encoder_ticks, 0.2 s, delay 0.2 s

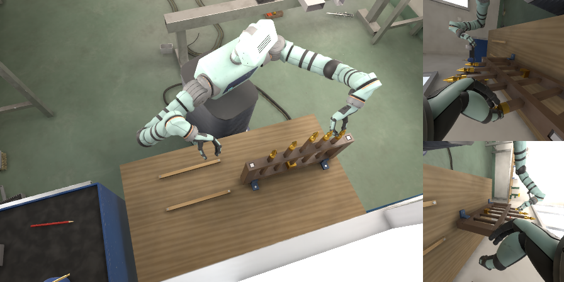R joints 12 75 61 128 139 -106 -18, 408 -377 253, 68 -18 -70, 26 97 0, 34, tips 13 16 105, 18 62 105, 4 62 105. L joints 102 46 -30 72 129 -103 -42, 648 85 296, 59 -18 -79, 35 94 5, 11, tips 10 -27 105, 17 -48 103, 2 -54 104. Torso joints 119. Base. Camera 710 -614 1224, -33 26 -91, 60 80 1
2189,2898,2740,3501,3625,847,1839,34,13,16,105,18,62,105,4,62,105,3211,2577,1702,2869,3513,878,1574,11,10,-27,105,17,-48,103,2,-54,104,119,0,0,2048

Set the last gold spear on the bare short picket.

2189,2898,2741,3502,3625,847,1840,34,12,16,105,19,63,105,4,63,105,3218,2584,1702,2875,3522,872,1586,17,10,-25,105,17,-51,104,2,-57,104,119,0,0,2048
